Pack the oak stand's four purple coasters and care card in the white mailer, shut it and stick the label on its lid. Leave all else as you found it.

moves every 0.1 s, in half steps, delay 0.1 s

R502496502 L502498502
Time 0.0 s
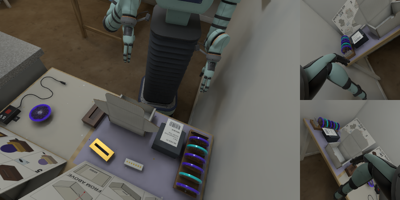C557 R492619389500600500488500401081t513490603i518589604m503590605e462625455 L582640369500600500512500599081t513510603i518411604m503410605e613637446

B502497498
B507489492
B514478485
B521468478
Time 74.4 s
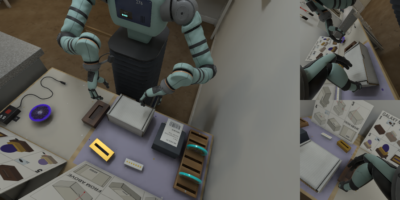C557 R465641347538592509461525412040t513512605i518566606m503563606e413627414 L520645338497599484599505510047t513491605i518432605m504430605e592637388

R491494487500488500500t500510500i500495500m500495500 L544496500488460539500t500490500i500505500m500510500e481564606
R494494497t500503500i500495500m500496500 L542496500490458541500t500497500i500505500m500505500
Rt500504500i500496500 L542498500490458541500t500497500m500503500
Rt500501500i500498500m500499500 L544498500488458539500t500497499i500505499m500502499
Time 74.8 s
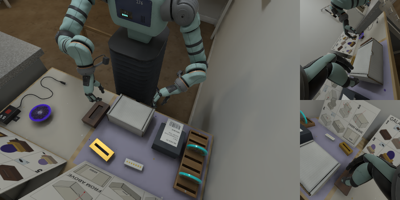C557 R463639343537592514470526408020t513523605i518556605m503555605e413625413 L529644338474592473586536537025t513479605i518441606m504442606e590650411

Rt500507498i499495498m500498499 L544502500486458538500t500498500i500501500m500501500
Rt500501500i500499500m500499500 L546512499484460538500e433530595
Rt500505499i500496499m500498499 L548526499477462534500e451514597
Rt501509498i500494499m500497499 L552540497469462531500e471498593
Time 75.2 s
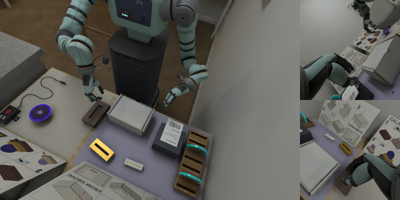C557 R463639343537592514470526408013t513527604i517551605m503552605e413625412 L538644336459579454557562554021t513477604i518444605m504443605e578657432

Rt500500501i500501500m500501500 L554552495465462528500e476494579
Rt500497501 L556558494464462526500e455502553
Ri500505501m500502501 L541550486472470519500e445510518
L513530469485482510500e466510481
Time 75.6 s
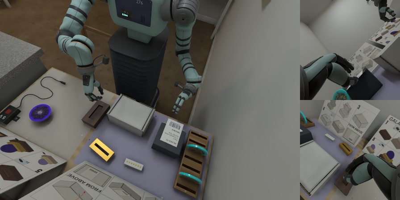C557 R463639343537592514470526408010t513529604i518550605m503552605e413625413 L550654334460554426527584547021t513477605i518444606m504443605e571657448

L495512468494492503500e487508473
L495502486498496500500e497504486
hold
R500496504
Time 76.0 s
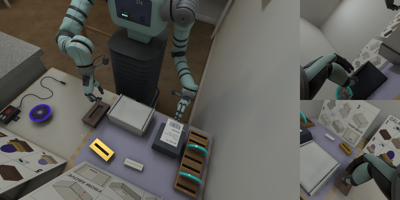C557 R463640342537592514470526408014t513526604i518552605m503553605e413625412 L551658328464547419519588543021t513477605i518444606m504443605e567659445

hold
hold
L500498500
hold
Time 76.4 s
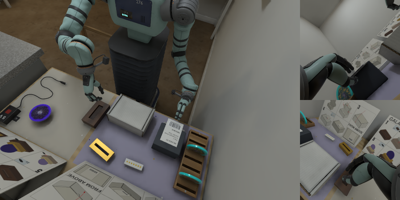C557 R463639343537592514470526408014t513526604i518552605m503553605e413625412 L551658329465547419519588543021t513477605i518444606m504443605e567659445

L500498502
L500498502
hold
hold
Rt500505500i500496500m500495500 L493496489t500495500i500506500m500505500e511500485
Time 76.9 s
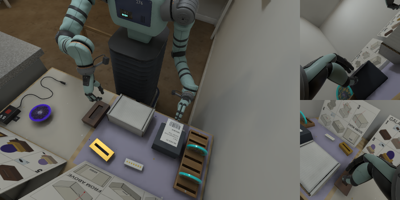C557 R463639343537592514470526408014t513526604i518552605m503553605e413625412 L551659328465547419519588543021t513477605i518444606m504443605e567659445

L487496473e521500474
Rt500505500i500496500m500495500 L487496469t500495500i500506500m500506500e525500469
Rt500505500i500495500m500495500 L489498475t500495500i500506500m500506500e523498472
Rt500505500m500495500 L493496487t500495500i500506500m500506500e514498482
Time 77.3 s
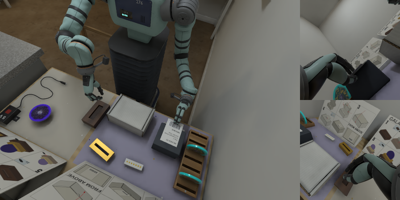C557 R463640342537592514470526408005t513531605i518549605m503548605e413625413 L549659323464547419519588543011t513472605i518450606m504449606e570659440

Rt500505500i500495500m500495500 Lt500495500i500501500m500501500
Rt500501500i500497500m500499500 Lt500495499i500499499
Rt500507498i500495499m500497499 L498500500t500495500i500499499
Rt501514494i499490496m500495497 Lt500497499i500505499m500503499
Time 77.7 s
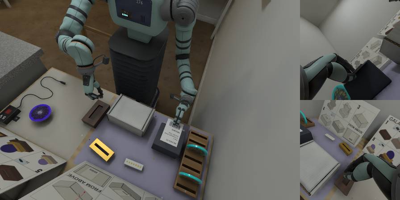C557 R463639343537592514470526408000t513535605i518544606m503543606e413625413 L548658321465547419519588543003t513467604i518451606m504451606e572659438

Rt502521491i499487494m501492497 Lt500495498i500509499m500504499
Rt502512495i499492496m501496498 Li500508498
Rt501502499i499498499m501500500 L500496502
Rt500500499i498500500m499500500 L501478506
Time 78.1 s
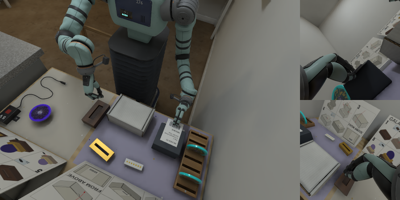C557 R463639343537592514470526408000t513539603i520543605m504541605e413625413 L548658321465547419519588543001t513466604i518453606m504452606e572659438

Rt500501499m499500500 L503454510t501493498i499506498m500503499
L505428512t501493497i499506498
L499408512t501492497i499506498m500503499
L472408519496502502500t501491497e656408452
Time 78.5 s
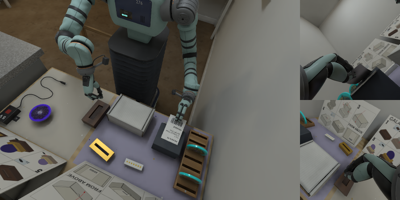C557 R463639342537592514470526408000t512537603i519544606m503541605e413625413 L549647322465547419519588544000t513464604i518455605m504454605e583655438

L441426530492502503500t501490496i499507497m500504498e603424447
L411460539492502503500t502489496i499508497e519486466
L388488545490502505500t502488495i499509497m500504498e455540490
L378498550488502505500t502487495i500509496m500504498e420560504
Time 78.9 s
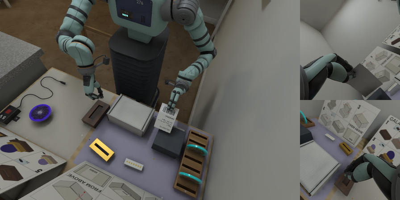C557 R463640342537592514470526408000t512537603i519544606m503541605e413625413 L534635329463543418517590539000t512464604i517456605m503454605e605641429

L379500552488504505500t502486494i500510496m500505498e405562514
L380500550490504505500e396556520
L384502548490504503500t502484493i499511495e398546520
Ri499497499 L401502540490504503500t503483492i498512494m501506497e419530514
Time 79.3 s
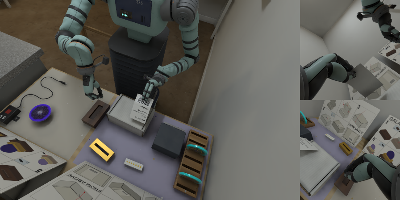C557 R463639343537592514470526408000t512537603i519544606m503541605e413625413 L508635340461535415514594532000t513464604i518456605m503454605e585655432

L429502529
L461500516498502502500
L489500507
hold
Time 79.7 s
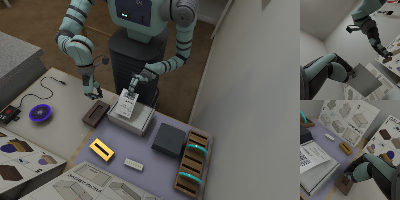C557 R463639343537592514470526408000t512537603i518544606m503541605e413625412 L495636345459531414513595528000t512463603i516456605m504455605e572659435

hold
hold
hold
R526498483 L500510500
R555500464500498500500 L500524500
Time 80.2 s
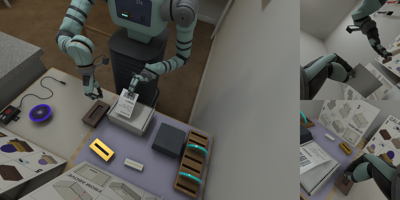C557 R463639343537592514470526408000t512537603i518544606m503541605e413625413 L495636345459531414513595528000t512463603i516456605m504455605e572659435

R562504460i500498499e541466464 L502530500
R559506462e527454465 L502530502
R549506467e525458469 L500532504
R541510472498500500500e532474477 L501532506
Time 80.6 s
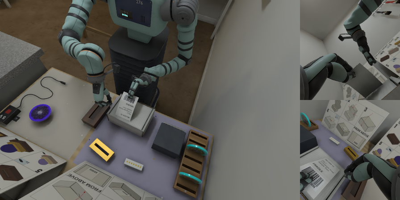C557 R475641334537592515470527408000t512537603i518544605m503541605e421618405 L495643345459531414513595528000t512463603i516456605m504455605e575658433

R540520476 L501526506
R538530478 L501520506
R530538483 L501516506500500498500
R521540490 L501512506
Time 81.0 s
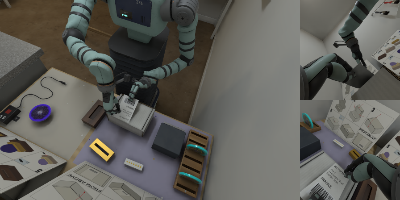C557 R484646328537592515471527408000t512537603i518544605m503541605e430614401 L495649345459531414513595528000t512463603i516456605m504455605e578658431

R510536495 L500506504
R502528498
R496520496
R496514496
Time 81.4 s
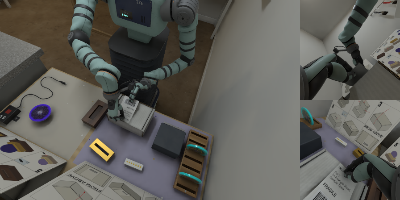C557 R487654326537592515471526408000t512537603i518544605m503541605e434616401 L496651346459531414513595528000t512463603i516456605m504455605e578657431

Rm500502501
R496510500t500503499m500503502
hold
hold
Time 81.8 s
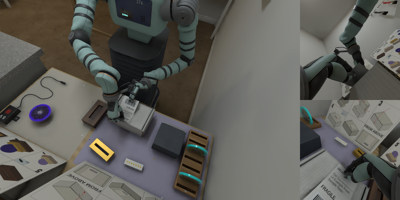C557 R487655325537592514471526408000t512535604i518542604m504537602e434616401 L496651346459531414513595528000t512463603i516456605m504455605e578657431

R498504504 L498496498512500495500t502487495i501511496m500504498
R498502504i500501501 L495494494525498487500t501496499i501503499m500501500e457510551
L497490492531498485500t500501500i499500500m500499500e458508540
R498504504t500503499m499504502 L497488494531500487500t500501500i499499500m500499500e497500490
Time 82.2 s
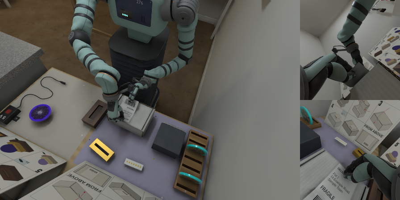C557 R487655325537592514470526408000t512535604i518542605m504538603e434616401 L495652345461541417517591537000t512464604i517455605m504455605e574659436

L498492498531502487500t499502500i499498500m500498500e531494445
L498498500533502485500t500503500i500498500m500497500e537492426
L498500502531500485500t500507500i500494500m500495500
Ri500501500 L498498502527500485500t500509500i501495500m500495500
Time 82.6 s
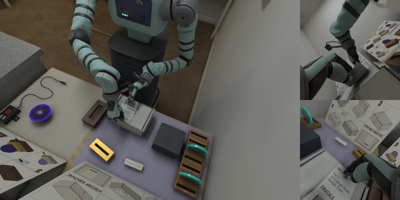C557 R487655325537592514470526408000t512535604i518542605m503538603e434616401 L495651345466563430526578557000t512466604i515453605m504453605e577658428

L499496506519502490500t500509501i502496500
L501496508511502493500t501507501i502498500
L503496508t501505501
L503496510t501500500
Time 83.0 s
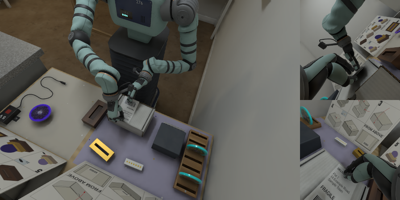C557 R487655325537592514470526408000t512535604i518542605m503538602e434616401 L495652346471575440533566567014t512475604i517448605m504448605e579656419

Lt500498500
hold
hold
L511500527e508500535
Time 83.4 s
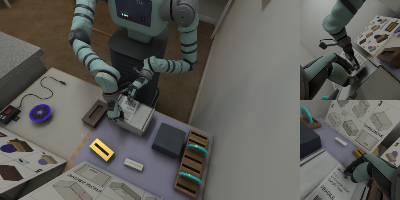C557 R487655325537592514470526408000t512535604i518542605m503538603e434616401 L496651347472575441533566568015t513475605i518448605m504448605e580656420

L523506552
R501502506 L523514552496498502500
R501502506 L518524538490498505500
R503502512500498500500t500502499 L513538525477498512500
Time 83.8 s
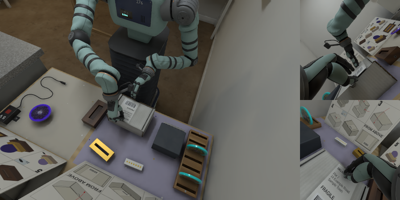C557 R487655325537592514470526408000t512535604i518543605m503539603e434616401 L500653355471574440532567567014t513474605i518448605m504448605e583655431

R508504519 L508546517468498517500
R511504527 L501548510469500513500e441498596
R511504531 L494544503477502508500e469502529
R513504533 L494526499486502505500e495504494
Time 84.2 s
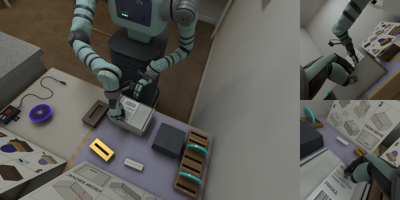C557 R488655328536592514471525408000t513535603i518543605m503539603e433618402 L502662358466558426524582553014t513474605i518448605m504448605e577654452

R516504535 Le501502494
R518504536
R518504540m500502502
R518504540t499502499
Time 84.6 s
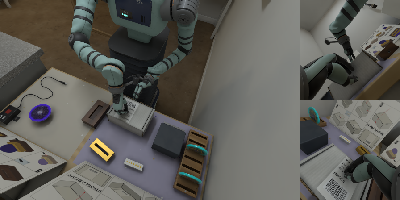C557 R491655335536592514471525408000t513535603i518544605m503539603e432622405 L501665357464553423522585548014t513474605i518448605m504448605e576655452

R516504539
R516504535
R513504531
R513504529
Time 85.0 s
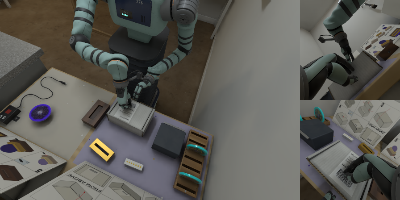C557 R495656342536592514471525408000t512535603i518544605m503539603e431625407 L501665358464553423522585548014t513474605i518448605m504448605e576655452

R511504525i500498499
R508502521
R506502518
hold
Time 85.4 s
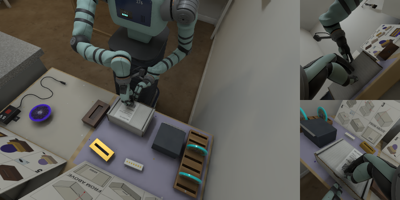C557 R497656347536592514471525408000t512535603i519543605m503539603e431627408 L501665358464553423522585548014t513474605i518448605m504448605e576655452

R503502506
hold
R500502504
R500498504 L502496504t500502500i500497500m500497500
R500474504t499495501i500505501m499509503e491482489 L520490514496502502500t500508500i500491500m500491500
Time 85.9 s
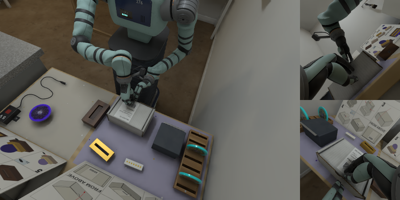C557 R498656348536592514471525408000t512535603i519543605m503539603e431627409 L501665358464553423522585548014t513474605i518448605m504448605e576655452

R493446507t499483502i501516502m499520503e476458476 L543484524t500513500i500486500m500486500
R464434518t499475501i500522501m500522502e442448480 L569474509498504500500t500513500i500487500m500487500
R433436531t500478500i499520499m501520499e415450494 L591464489500506500500
R407442539t501487499i499512499 L602458476500508500500
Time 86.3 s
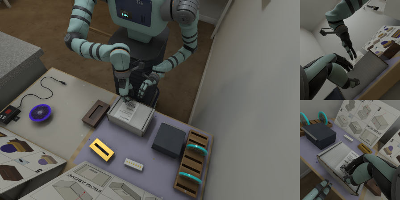C557 R494647349536592514471525408021t511522605i519556607m502556607e425620405 L510662360462551423523586546037t513485605i518435605m504435605e587650452

R392446545 L603456470502508498500m500499500
R388450549m500503500 L586462471502506498500
R394452549 L560470480500504498500
R411460539t500500501 L531482491
